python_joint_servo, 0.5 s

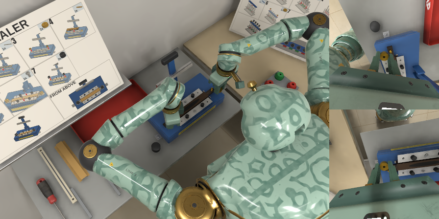R joints 121 40 -109 120 -107 92 -142, 425 -152 98, 0 0 -100, -18 98 0, 22. L joints 98 32 -80 121 -130 121 114, 404 99 110, 0 -1 -100, 93 -38 1, 22. Torso joints 266. Base. Camera 1 392 1096, 41 -27 -87, -55 -83 1
right.servo_j([2.108, 0.695, -1.906, 2.095, -1.863, 1.608, -2.470])
right.gripper.move(0.022)
left.servo_j([1.704, 0.562, -1.397, 2.105, -2.267, 2.120, 1.996])
left.gripper.move(0.022)
torso.move(0.266)
base.move(0.000, 0.000, 0.000)

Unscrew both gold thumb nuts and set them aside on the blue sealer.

right.servo_j([2.058, 0.707, -1.935, 2.119, -1.914, 1.563, -2.431])
right.gripper.move(0.000)
left.servo_j([1.707, 0.603, -1.510, 2.165, -2.232, 1.973, 1.495])
left.gripper.move(0.000)
